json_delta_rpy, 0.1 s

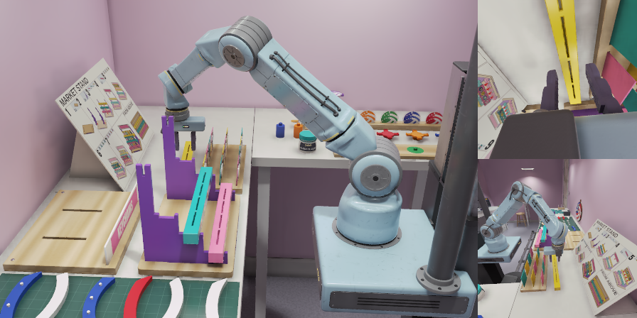R 567 -267 893, 0 1 -100, -100 -6 0, 36. Base. Camera 308 1057 1498, 6 -90 -44, -100 -6 0

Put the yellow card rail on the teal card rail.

{"arm": {"position": {"x": 0.1, "y": -0.5, "z": -1.7}}}
